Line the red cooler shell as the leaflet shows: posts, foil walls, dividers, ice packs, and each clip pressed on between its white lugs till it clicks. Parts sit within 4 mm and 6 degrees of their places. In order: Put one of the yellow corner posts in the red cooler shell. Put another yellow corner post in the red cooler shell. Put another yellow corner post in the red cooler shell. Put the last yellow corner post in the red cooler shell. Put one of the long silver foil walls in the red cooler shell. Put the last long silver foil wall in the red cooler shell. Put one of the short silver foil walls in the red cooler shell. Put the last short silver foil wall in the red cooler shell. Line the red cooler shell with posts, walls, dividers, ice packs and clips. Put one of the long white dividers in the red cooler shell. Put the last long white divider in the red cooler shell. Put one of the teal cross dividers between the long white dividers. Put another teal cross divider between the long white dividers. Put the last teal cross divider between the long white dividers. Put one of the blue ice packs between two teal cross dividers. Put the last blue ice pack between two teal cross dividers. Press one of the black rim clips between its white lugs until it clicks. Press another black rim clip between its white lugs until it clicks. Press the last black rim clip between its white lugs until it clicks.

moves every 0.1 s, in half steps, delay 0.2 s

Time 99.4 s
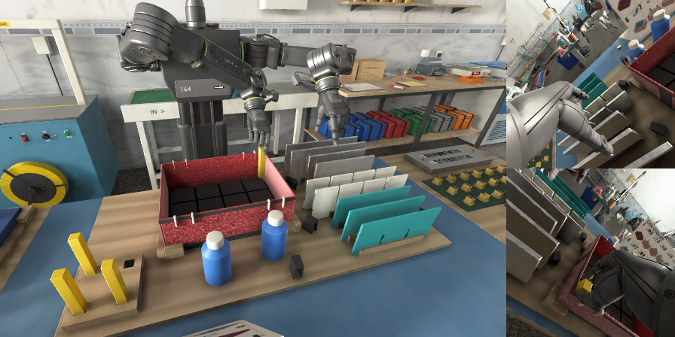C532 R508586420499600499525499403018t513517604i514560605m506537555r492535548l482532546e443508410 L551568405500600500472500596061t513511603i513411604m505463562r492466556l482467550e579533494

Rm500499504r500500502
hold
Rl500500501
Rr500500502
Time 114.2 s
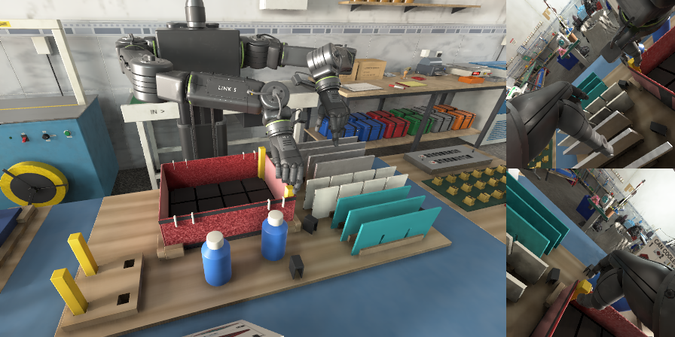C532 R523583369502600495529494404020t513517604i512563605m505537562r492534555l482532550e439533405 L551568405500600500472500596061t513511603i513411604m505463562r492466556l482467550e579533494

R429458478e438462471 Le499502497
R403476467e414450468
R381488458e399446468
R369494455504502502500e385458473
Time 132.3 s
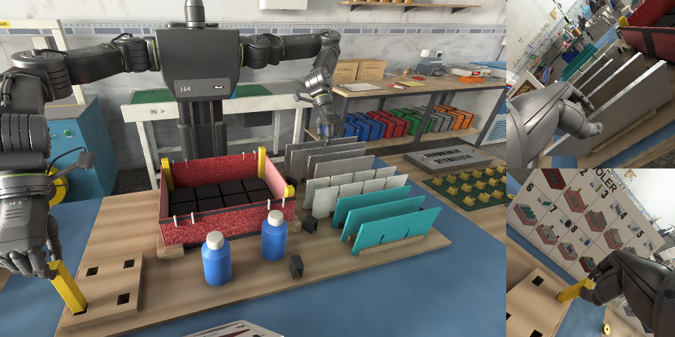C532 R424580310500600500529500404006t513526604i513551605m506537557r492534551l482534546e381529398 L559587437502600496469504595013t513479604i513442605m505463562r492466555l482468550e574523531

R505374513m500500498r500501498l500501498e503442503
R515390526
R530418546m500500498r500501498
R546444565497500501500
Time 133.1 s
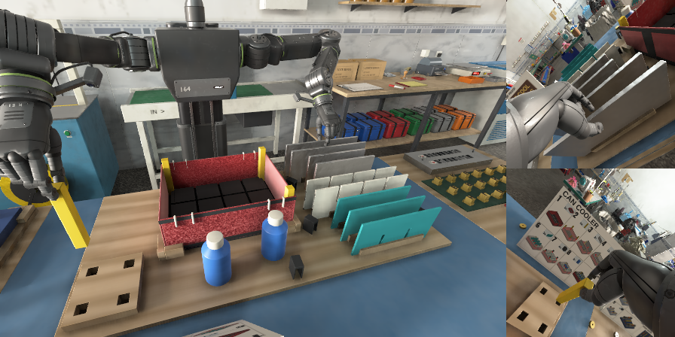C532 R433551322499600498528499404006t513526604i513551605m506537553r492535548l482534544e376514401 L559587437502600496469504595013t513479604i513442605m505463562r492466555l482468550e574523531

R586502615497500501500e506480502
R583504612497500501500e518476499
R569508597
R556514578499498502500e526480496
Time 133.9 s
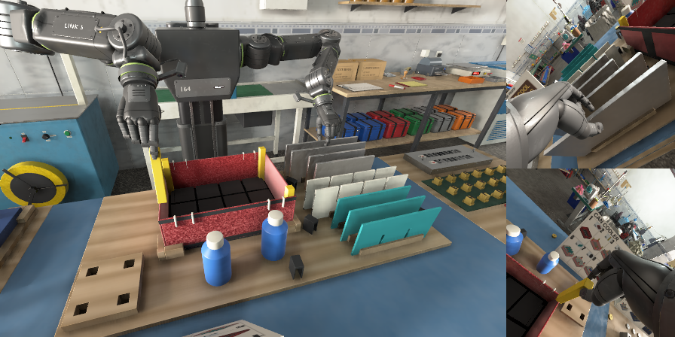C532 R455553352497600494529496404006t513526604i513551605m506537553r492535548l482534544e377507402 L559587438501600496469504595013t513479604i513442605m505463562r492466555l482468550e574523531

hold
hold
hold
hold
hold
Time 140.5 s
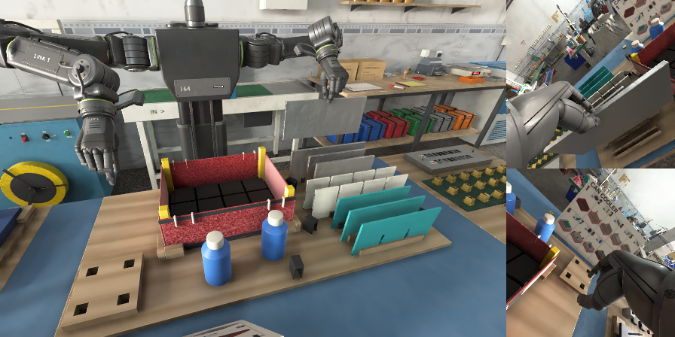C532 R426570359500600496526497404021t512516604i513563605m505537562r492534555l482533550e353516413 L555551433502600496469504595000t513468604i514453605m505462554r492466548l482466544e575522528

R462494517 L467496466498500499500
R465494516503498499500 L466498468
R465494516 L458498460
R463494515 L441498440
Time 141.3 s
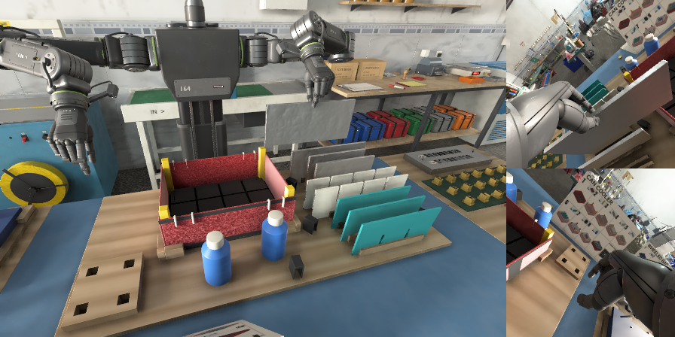C532 R412568364500600499528499404021t512516604i513563605m505537562r492534555l482533550e341519426 L539549416502600496469505595000t513468604i514453605m505462553r492466548l482466544e580523500

L405498403499500497500e436404370
R499498502 L405498403e419402378
L405498403e405402387
L405498403496500498500e396414397
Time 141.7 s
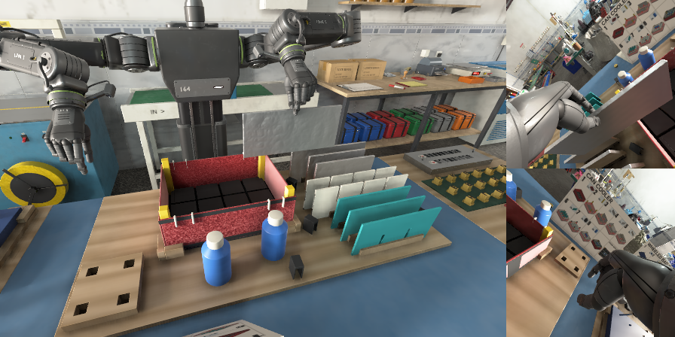C532 R411568364500600500528500404021t512516604i513563605m505537562r492534555l482533550e340520427 L525549399504600496469505595000t513468604i514453605m505462553r492466548l482466544e573508478

L403498402e392442397
L403498402496500498500e393470400
L403498402e396494403
L405500403e395506409
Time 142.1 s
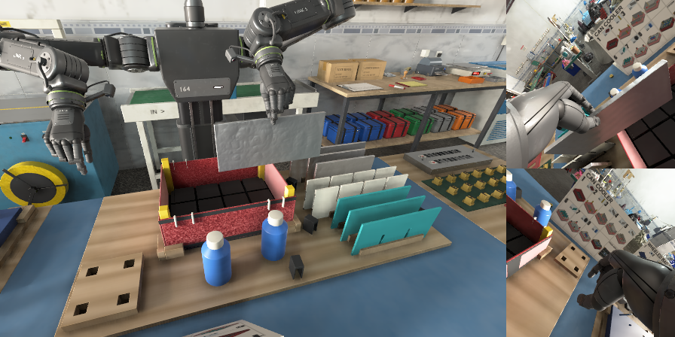C532 R411568364500600500528500404021t512516604i513563605m505537562r492534555l482533550e340520427 L510549382505600496469505595000t513468604i514453605m505462553r492466548l482466544e558493460

L410500409
L422502423497502501500
L436504440
L457512462
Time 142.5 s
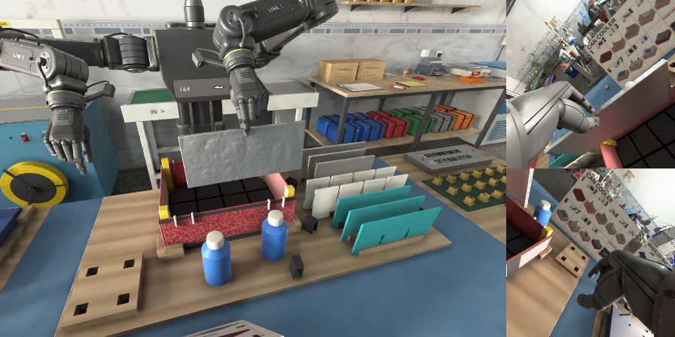C532 R411568364500600500528500404021t512516604i513563605m505537562r492534555l482533550e340520427 L495548366507600496468506595000t513468604i514453605m505462553r492466548l482466544e541492445

L476516479
L491514492
L496508498
hold
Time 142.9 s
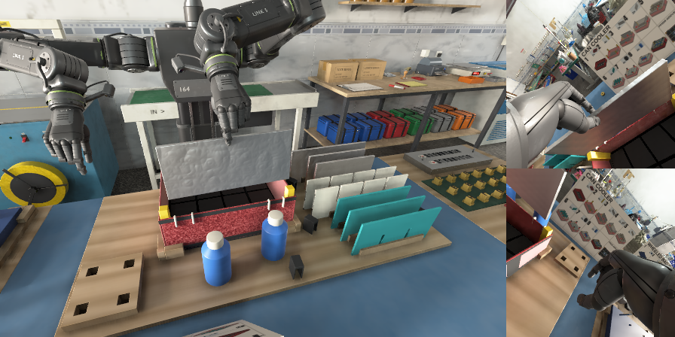C532 R411568364500600500528500404021t512516604i513563605m505537562r492534555l482533550e340520427 L488550359507600495469506595000t513468604i514453605m505462553r492466548l482466544e532495438

L499500502500500500500
hold
hold
hold
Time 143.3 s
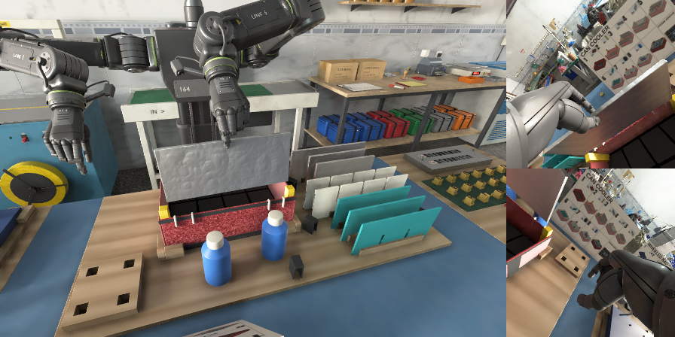C532 R411568364500600500528500404021t512516604i513563605m505537562r492534555l482533550e340520427 L488551359506600495469507595000t513468604i514453605m505462553r492466548l482466544e531496437

hold
R503498503 L502498505
R505498504 L504498506
hold
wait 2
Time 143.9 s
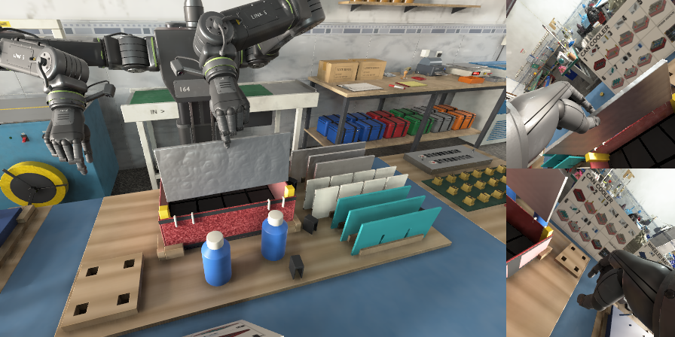C532 R411568364500600500528500404021t512516604i513563605m505537562r492534555l482533550e340520427 L488551359506600495469507595000t513468604i514453605m505462553r492466548l482466544e531496437

hold
Li502511496r500499499l501501501
hold
hold
Ll501501501
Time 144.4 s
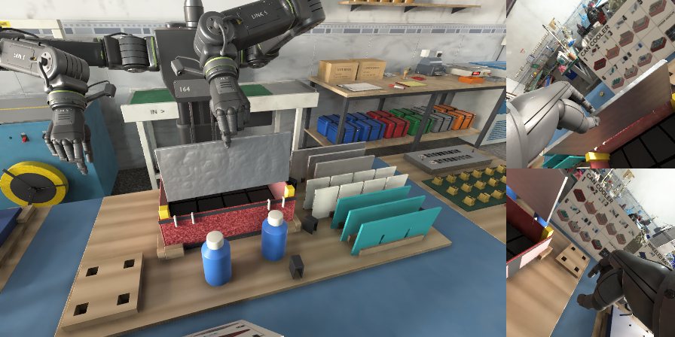C532 R411568364500600500528500404021t512516604i513563605m505537562r492534555l482533550e340520427 L488551359506600495469506595000t513468604i514453605m505462553r492465547l482466544e531496437

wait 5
L502500505501496498500
L499504506501494498500
L499508506
L500514504
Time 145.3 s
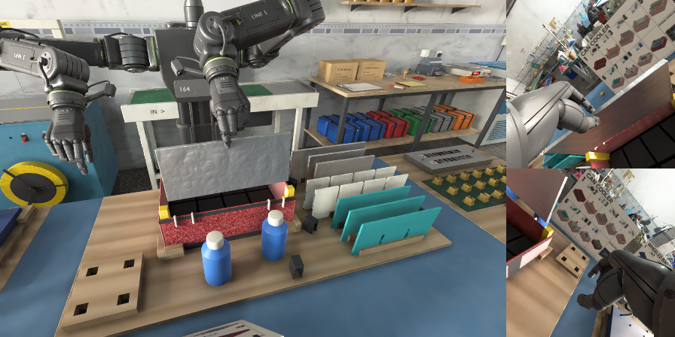C532 R411568364500600500528500404021t512516604i513563605m505537562r492534555l482533550e340520427 L488551359507600496468506595000t513468604i514452605m505462553r492465547l483468545e531496437

L501520503
L501522503
L497518501
L495512502
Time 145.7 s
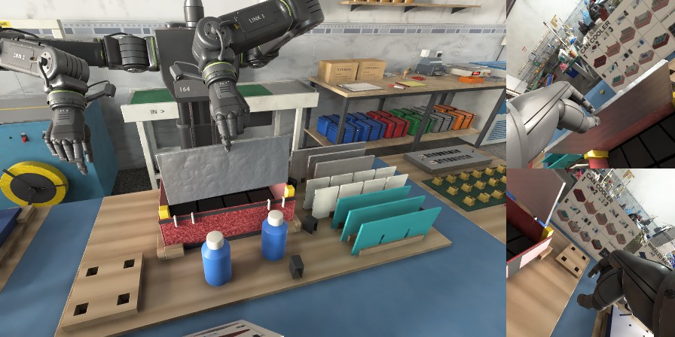C532 R411568364500600500528500404021t512516604i513563605m505537562r492534555l482533550e340520427 L488553359507600496467506594000t513468604i514452605m505462553r492465547l483468545e531497437

L495508502
L498508504
L505512504498500504500
L508516506498500506500e508504501
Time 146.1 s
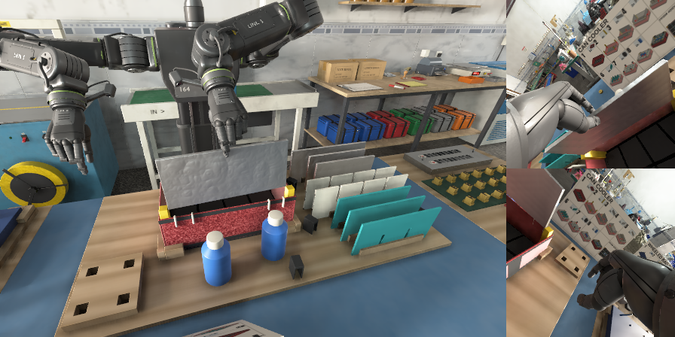C532 R411568364500600500528500404021t512516604i513563605m505537562r492534555l482533550e340520427 L487556359507600496467506594000t513468604i514452605m505462553r492465547l483468545e530498436

L511528505497500507500
L511542505
L510560502498500504500
R501498503 L507576499
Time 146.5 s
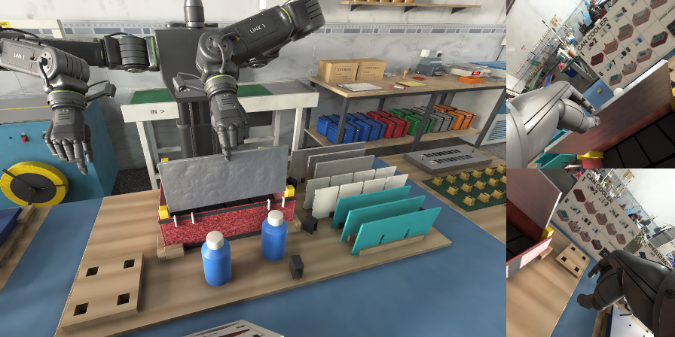C532 R411568364500600500528500404021t512516604i513563605m505537562r492534555l482533550e340520427 L488560359505600495467507594000t513468604i514452605m505462553r492465547l483468545e531499436

L505582498497500501500
L503582497
L503570499e502556486
L502558501e501552487
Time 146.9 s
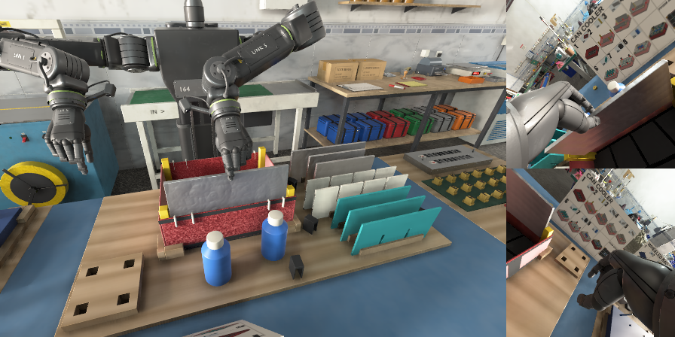C532 R411568364500600500528500404021t512516604i513563605m505537562r492534555l482533550e340520427 L489572359504600494466507594000t513468604i514452605m505462553r492465547l483468545e532505434

L501546503
L502536501500500500500
L502528501502500501500
L502524501
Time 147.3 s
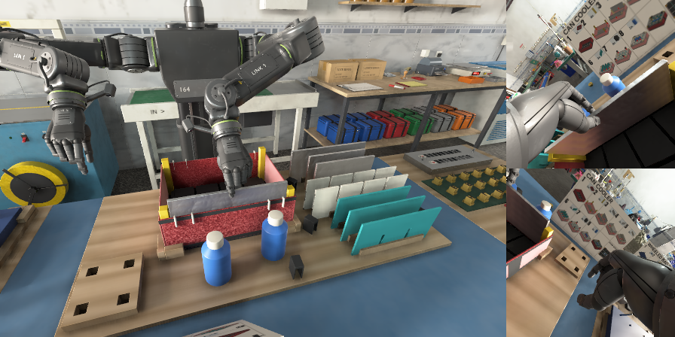C532 R411568364500600500528500404021t512516604i513563605m505537562r492534555l482533550e340520427 L489581358504600494466507594000t513468604i514452605m505462553r492465547l483468545e533513432

L502518501502500501500
L502512501502500501500
hold
hold
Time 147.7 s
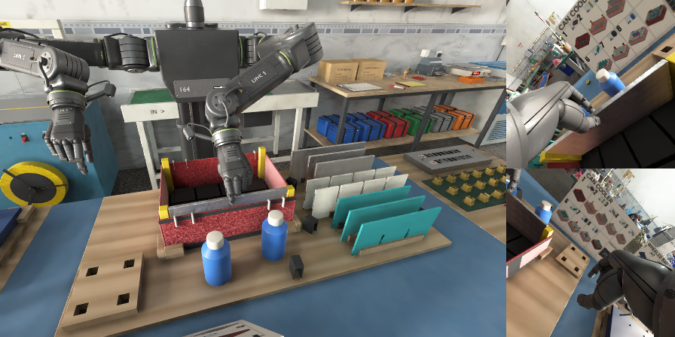C532 R411568364500600500528500404021t512516604i513563605m505537562r492534555l482533550e340520427 L489585358503600495466506594000t513468604i514452605m505462553r492465547l483468545e532516431

hold
Lt501491497i501509497l500500501
L502500501t500497499i500503499l500500501
Lt500501500i500499500l501500500
L503498499t500501500i500499500l500500499
Lt500502500i500498500
Lt500502500i500497500
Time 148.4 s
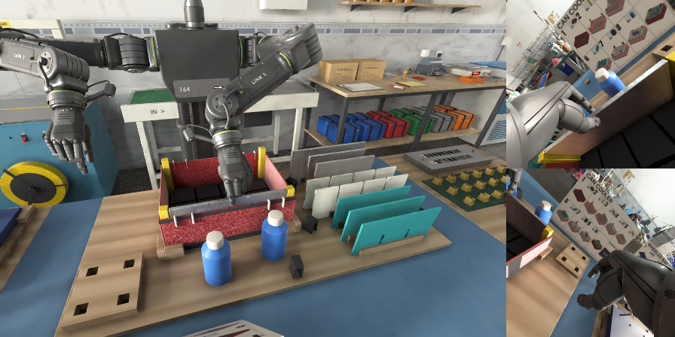C532 R411568364500600500528500404021t512516604i513563605m505537562r492534555l482533550e340520427 L489586358503600495466505594000t513469604i513452605m505462553r492465547l483468545e532516431

L502492501t500506500i499494500m500500501r500500501l500500501
L502480501t500509500i499493500m500499503r500501503
L503460503t500507500m500500504r500501506l500499503
L506444507i500497500m500501507l500500503
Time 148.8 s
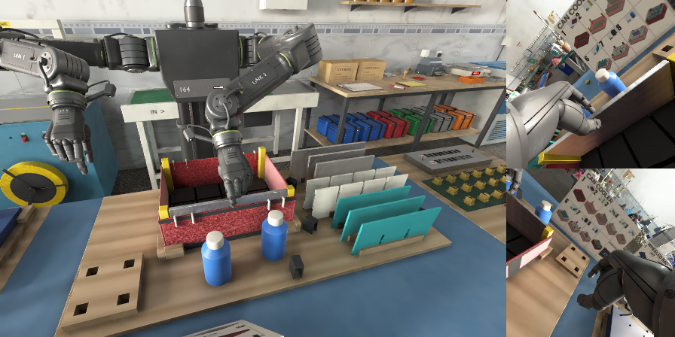C532 R411568364500600500528500404021t512516604i513563605m505537562r492534555l482533550e340520427 L489586357503600496466505594006t512474604i513447605m505462553r492465547l482468545e532516431

L518442519e520464515
L534448532m500500502r500501502e537464525
L558466553m500500502r500500502l500500502e561466539
L578482572e583472555
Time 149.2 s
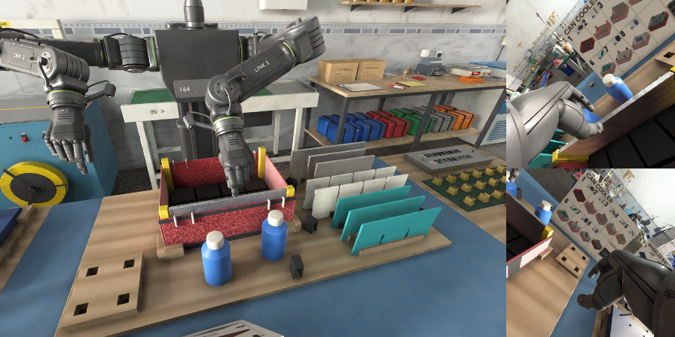C532 R411568364500600500528500404021t512516604i513563605m505537562r492534555l482533550e340520427 L491578359503600495466506594014t512479604i513443605m505463560r492466553l482468548e534512433

L594492586m500501502
L601498595502502501500r500500501
L604498599
L604500599e597498598
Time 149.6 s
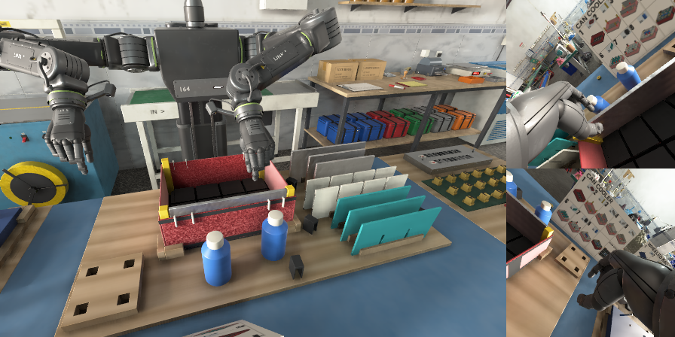C532 R411568364500600500528500404021t512516604i513563605m505537562r492534555l482533550e340520427 L503574370503600495466506594014t512479604i513443605m505463562r492466555l482468550e546507441

L604500599e590500606
L604500599502500501500e587506618
L605500601e579516625
L605500601e576536637
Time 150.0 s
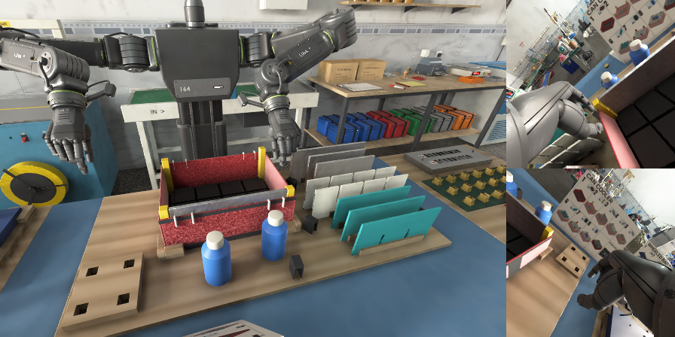C532 R411568364500600500528500404021t512516604i513563605m505537562r492534555l482533550e340520427 L519574385503600495467506594013t512479604i513443605m506464562r492466555l482468550e562507457

L605500601502502501500e566552646
L605502599
L604502599
L604500599
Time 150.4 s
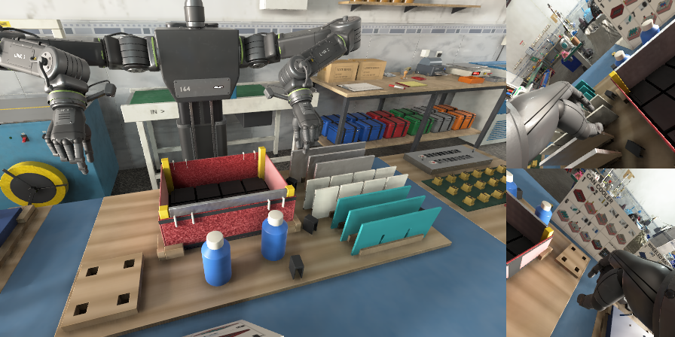C532 R412568364500600500528500404021t512516604i513563605m505537562r492534555l482533550e340520427 L536574402502600495468505595013t512479604i513443605m506464562r492466555l482468550e575511479

L598500596502500501500
L594502590
L579510575
L562524559
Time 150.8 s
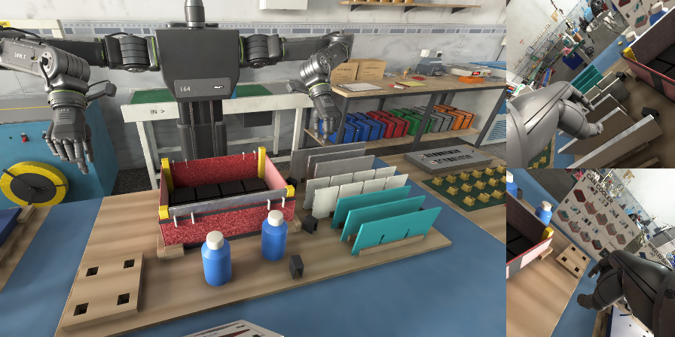C532 R412568364500600500528500404021t512516604i513563605m505537562r492534555l482533550e340520427 L550574415501600495468505595013t512479604i513443605m506464562r492466555l482468550e580522506

L538544538
L521560522
L509560510
L502552505
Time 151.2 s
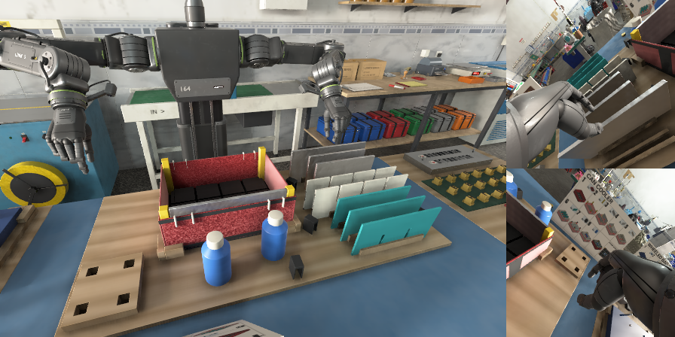C532 R412568364500600500528500404021t512516604i513563605m505537562r492534555l482533550e340520426 L562579426501600495468505595013t512479604i513443605m506464562r492466555l482468550e577531522

L498534504
hold
hold
L499500502
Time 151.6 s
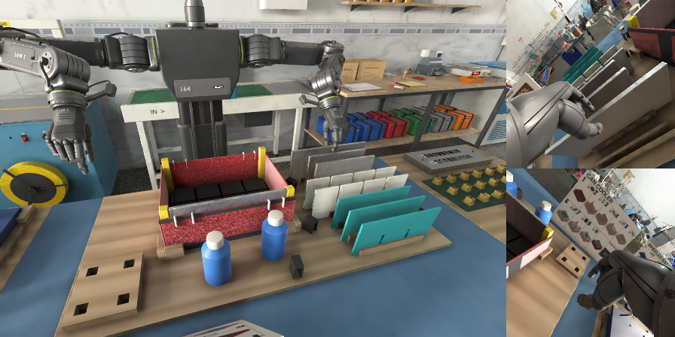C532 R412568364500600500528500404021t512516604i513563605m505537562r492534555l482533550e340520426 L562587427501600496468504595013t512479604i513443605m506464562r492466555l482468550e577532523

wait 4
L497498501
hold
hold
hold
Lt500498500i500502500
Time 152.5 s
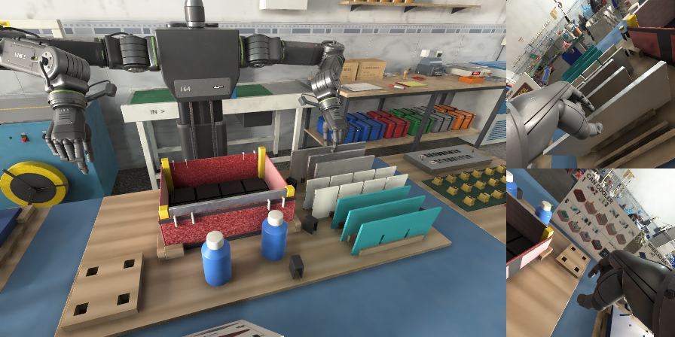C532 R412568364500600500528500404021t512516604i513563605m505537562r492534555l482533550e340520426 L562587427501600496468504595013t512479604i513443605m506464562r492466555l482468550e577532522

Lt500495500i500504500
Li500504500
Lt500496500i500505500
Lt500496500i500505500
Li500505500
Lt500496500i500505500
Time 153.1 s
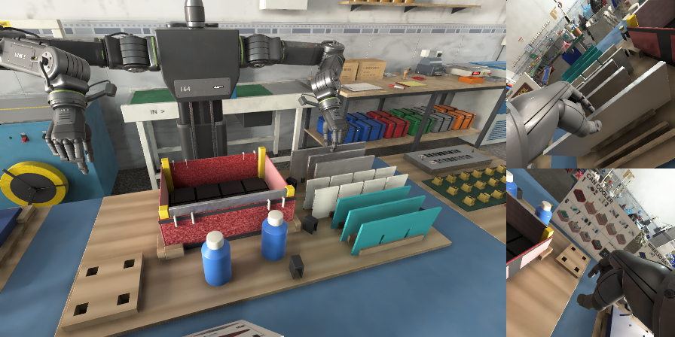C532 R412568364500600500528500404021t512516604i513563605m505537562r492534555l482533550e340520426 L562587427501600496468504595007t513475604i513447605m506464562r492466555l482468550e577532522

Lt500496500i501505500
Lt500496500i501505500
Lt500499499i500503499
Lt501494498i501507497m500500499r500500499l501500499
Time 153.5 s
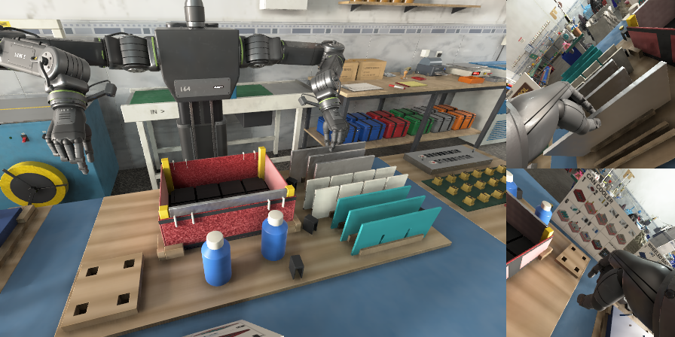C532 R412568364500600500528500404021t512516604i513563605m505537562r492534555l482533550e340520426 L562587427501600496468504595001t513471604i513452606m505464562r492466555l482468550e577532522

Lt501489496i502512495m500500497r500500497l501500498
L500496500t501486495i502512495
L499480502i502512495m500500497l501500498
L499458502m500500497r499500498l501500498
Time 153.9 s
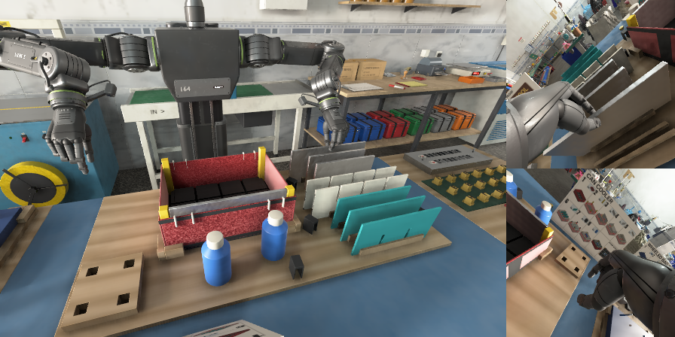C532 R412568364500600500528500404021t512516604i513563605m505537562r492534555l482533550e340520426 L562587427501600496468504595000t513471604i514454605m506464561r492466554l482468549e577532522

L499428502r499500498
L497400501m500500497r500500498l500500498
L497378501
L497366501t502487496m500500497r500500498l500500498
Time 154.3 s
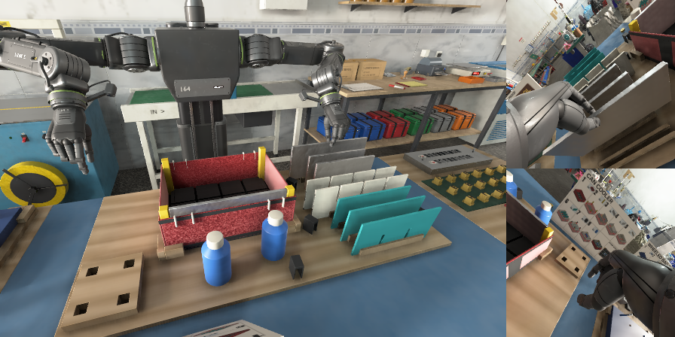C532 R412568364500600500528500404021t512516604i513563605m505537562r492534555l482533550e340520426 L562582427501600496468504595000t513470604i514454605m506463557r492466551l483467547e577532523

L487370499
L475384498
L449412493m500499499r500499498l500499499
L422438489
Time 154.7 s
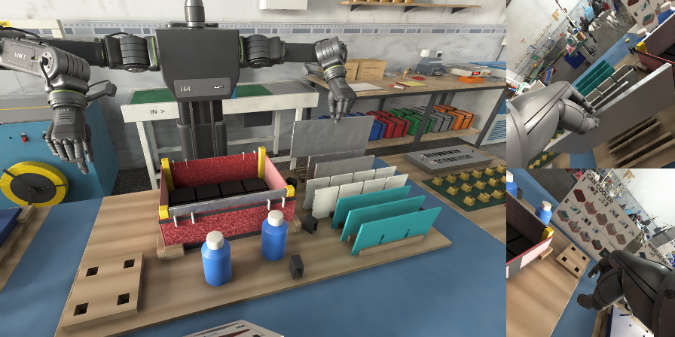C532 R412568364500600500528500404021t512516604i513563605m505537562r492534555l482533550e340520426 L562562427501600495468505595000t512470604i514454605m506463554r492466549l482467545e577530522

L394464483503500499500
L374484479
L360494477503502499500e497422386
L356498475501502498500e480402374
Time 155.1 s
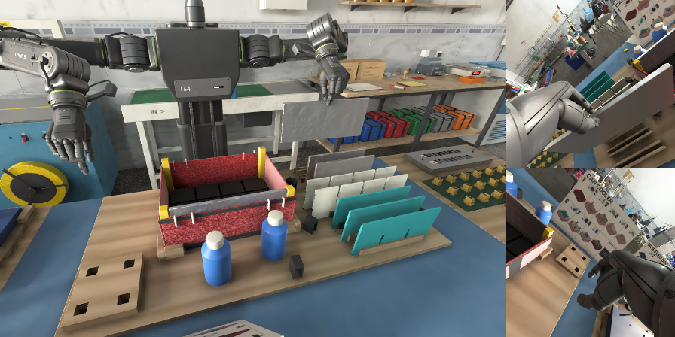C532 R412568364500600500528500404021t512516604i513563605m505537562r492534555l482533550e340520426 L551550425502600496468504595000t512470604i514454605m506462553r492466548l482466544e579523514

L353498476e463378373
L355500477501500498500e436362370
L356500480e407350376
L357500478503500499500e380348383
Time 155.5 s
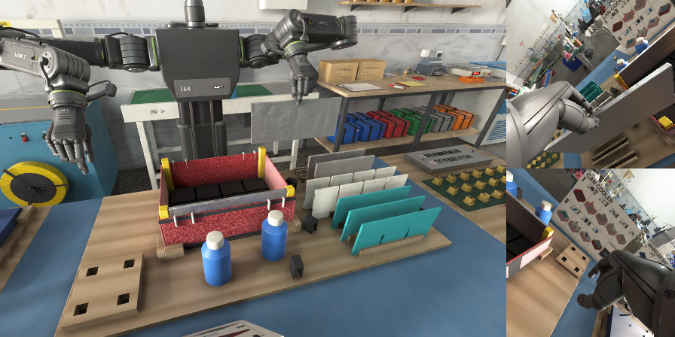C532 R412568364500600500528500404021t512516604i513563605m505537562r492534555l482533550e340520426 L528549420503600497469504595000t512470604i514454605m506462553r492466548l482466544e577508494

L357498478e355354397
L357498478e342378406
L357500478500500500500e346414412
L362500478500500500500e349438425
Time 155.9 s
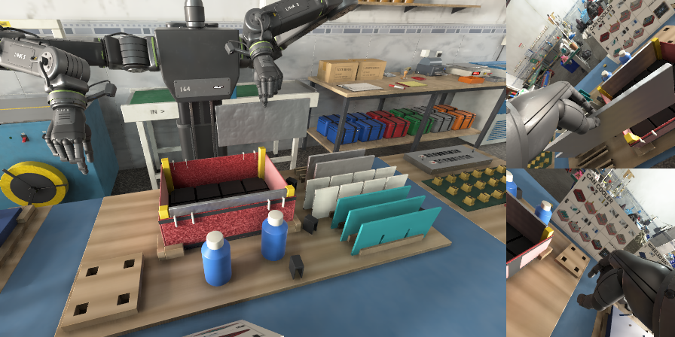C532 R412568364500600500528500404021t512516604i513563605m505537562r492534555l482533550e340520426 L505549415504600498469503595000t512470604i514454605m506462553r492466548l482466544e560484474

L378500480e363454444
L396500484502500501500e385470458
L428508491t503487495m500500499r499499499l500499499
L454514496
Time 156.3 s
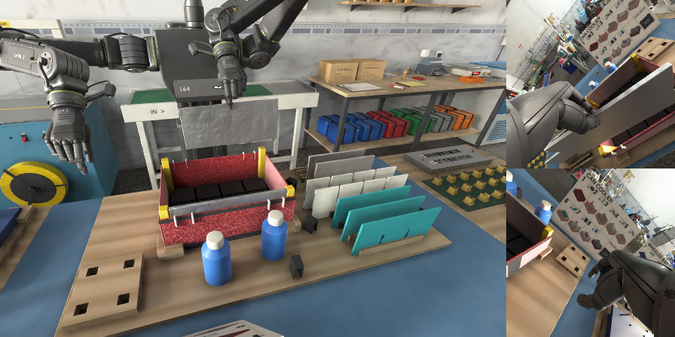C532 R411568364500600500528500404021t512516604i513563605m505537562r492534555l482533550e340520426 L483549411506600499468503595000t512470604i514454605m506462553r492466548l482466544e535471461

L479514498499502502500
hold
L499502502
hold
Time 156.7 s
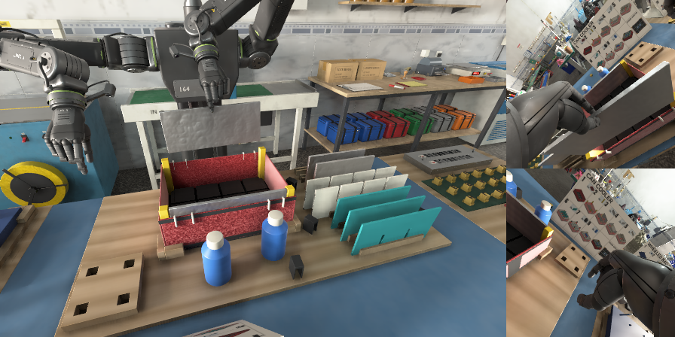C532 R411568364500600500528500404021t512516604i513563605m505537562r492534555l482533550e340520426 L473551409505600499468502595000t513469604i514454605m506462552r491465547l482465543e524469456

hold
hold
hold
L504498502
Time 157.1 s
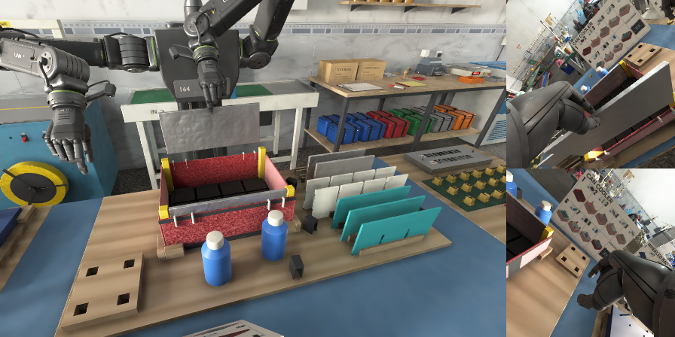C532 R411568364500600500528500404021t512516604i513563605m505537562r492534555l482533550e340520426 L472551409505600499469502595000t513469604i514454605m506462552r491465547l482465543e524469456

hold
L503498503
hold
hold
Lr500499500l501501502
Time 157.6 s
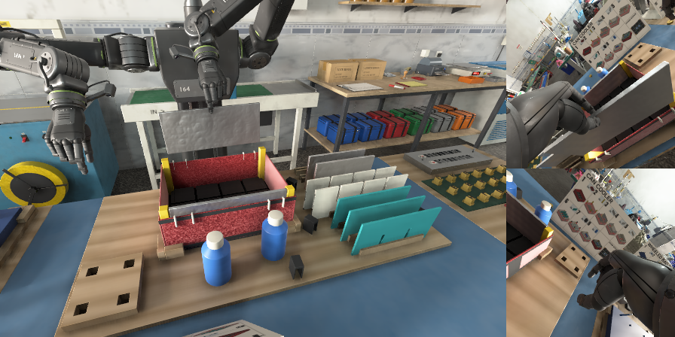C532 R411568364500600500528500404021t512516604i513563605m505537562r492534555l482533550e340520426 L473551409505600499469502595000t513469604i514454605m506462552r491465547l482465543e524469456

hold
hold
Ll501501501
hold
Ll501501501
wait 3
L504500502498496499500
L504500502496494498500
L504506502496494498500
L503512503
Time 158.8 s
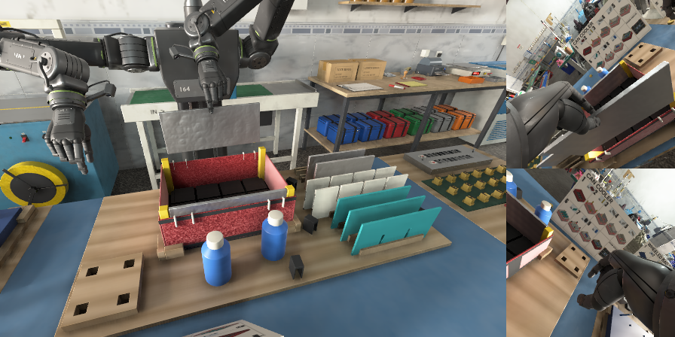C532 R411568364500600500528500404021t512516604i513563605m505537562r492534555l482533550e340520426 L473551409505600499468503595000t513469604i514454605m506462552r491464547l483468545e524469456

L503518503
L501522503
L497518501
L496514500
